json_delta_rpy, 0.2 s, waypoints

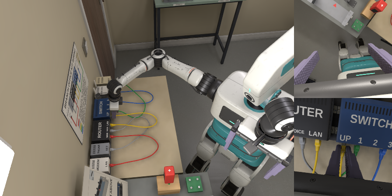R 387 -610 948, 12 -11 -99, -67 -74 0, 12. L 360 91 1378, 0 0 -100, 0 -100 0, 128. Base. Camera 764 77 2075, -42 -44 -79, -69 73 -4

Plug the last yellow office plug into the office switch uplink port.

{"right": {"position": {"x": 7.9, "y": -7.9, "z": 0.0}, "rotation": {"roll": 0.3, "pitch": 0.2, "yaw": 0.0}, "grip": 0.00}, "left": {"position": {"x": 0.6, "y": -1.0, "z": -0.4}, "rotation": {"roll": 0.0, "pitch": 0.1, "yaw": 0.0}}, "base": {"forward": 0.1, "left": 0.0, "turn_left": 0.0}}
